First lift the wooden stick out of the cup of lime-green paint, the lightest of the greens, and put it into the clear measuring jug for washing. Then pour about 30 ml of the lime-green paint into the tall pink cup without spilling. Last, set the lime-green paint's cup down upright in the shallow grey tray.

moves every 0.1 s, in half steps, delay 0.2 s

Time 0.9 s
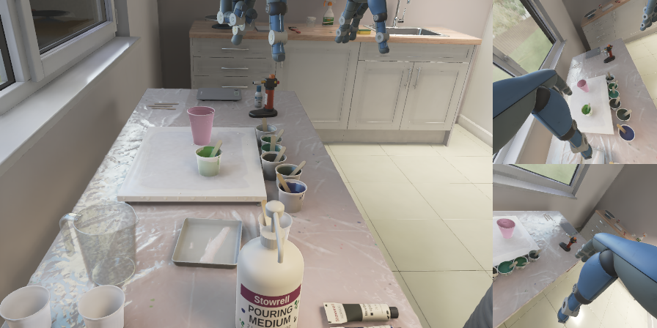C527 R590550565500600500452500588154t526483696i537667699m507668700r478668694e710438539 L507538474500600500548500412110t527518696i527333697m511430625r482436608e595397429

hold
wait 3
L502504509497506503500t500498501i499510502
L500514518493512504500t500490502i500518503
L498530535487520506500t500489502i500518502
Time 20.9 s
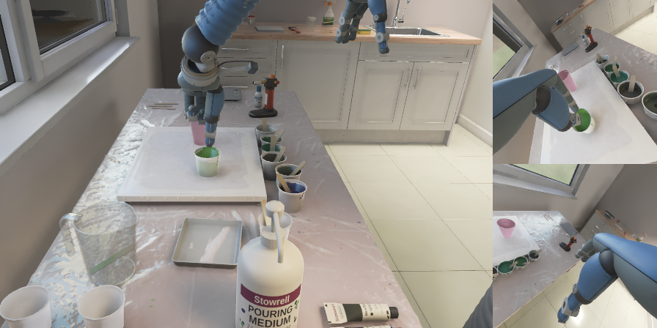C527 R590550565500600500452500588154t526483696i537667699m507668700r478668694e710437539 L478609508500600500515500401004t526446699i529401702m510431624r482436606e546464442

Lt501545495i509458494m502417545
Lt501525495i509475495
Lm503474500
hold
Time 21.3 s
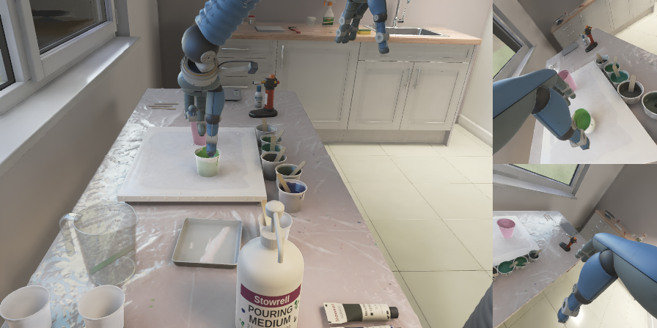C527 R590550565500600500452500588154t526483696i537667699m507668700r478668694e710437539 L478609508500600500515500401141t526512698i538341701m509349700r482436606e546464442

hold
Lm500498500
hold
hold
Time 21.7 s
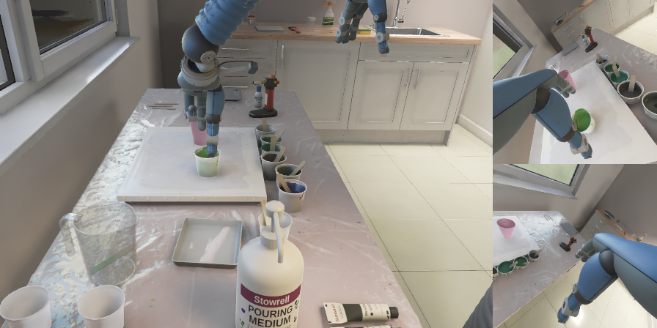C527 R590550565500600500452500588154t526483696i537667699m507668700r478668694e710437539 L478609508500600500515500401154t527517696i541334699m511332700r482436606e546464442

hold
hold
hold
hold
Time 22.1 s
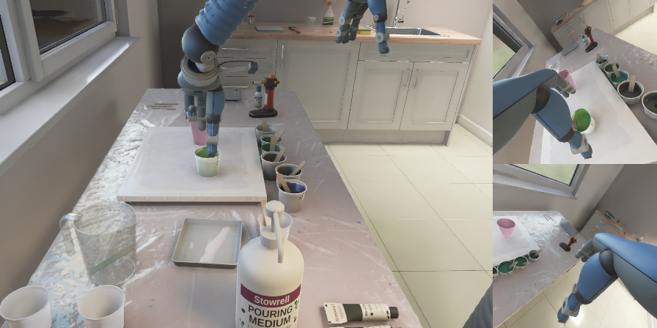C527 R590550565500600500452500588154t526483696i537667699m507668700r478668694e710437539 L478609508500600500515500401154t527517696i541334699m511332700r482436606e546464442

hold
hold
hold
hold
